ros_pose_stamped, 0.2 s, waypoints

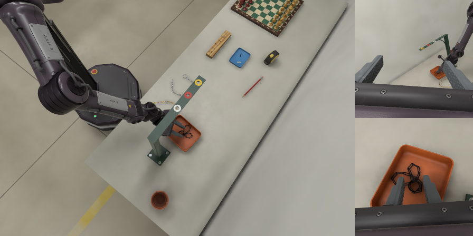R 490 -514 43, 65 -29 -70, -41 -91 0, 33. L 405 57 546, 30 -95 -7, -87 -25 -42, 110. Camera 411 -756 1000, 7 31 -95, 99 -13 3
right_pose: {position: {x: 0.4897, y: -0.5139, z: 0.0434}, orientation: {x: 0.902, y: -0.194, z: 0.377, w: 0.080}}
right_gripper: {position: 0.0328}
left_pose: {position: {x: 0.4052, y: 0.0573, z: 0.5460}, orientation: {x: 0.483, y: -0.550, z: 0.624, w: 0.274}}
left_gripper: {position: 0.1100}

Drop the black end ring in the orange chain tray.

right_pose: {position: {x: 0.4893, y: -0.5138, z: 0.0432}, orientation: {x: 0.902, y: -0.194, z: 0.378, w: 0.080}}
left_pose: {position: {x: 0.4049, y: 0.0577, z: 0.5460}, orientation: {x: 0.483, y: -0.550, z: 0.624, w: 0.274}}
